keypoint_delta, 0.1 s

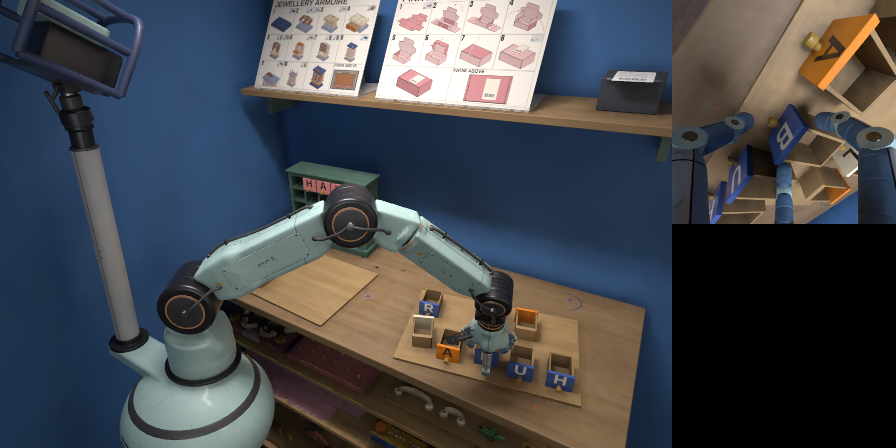R 321 820 822, 11 95 29, 31 -31 90, 71, tips 0 -43 146, 38 22 147, -37 22 147. Base. Camera 871, -3 47 88, 100 6 0

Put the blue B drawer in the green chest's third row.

R500506500500500500500500500t500501500i500500500m500500500 B500500500
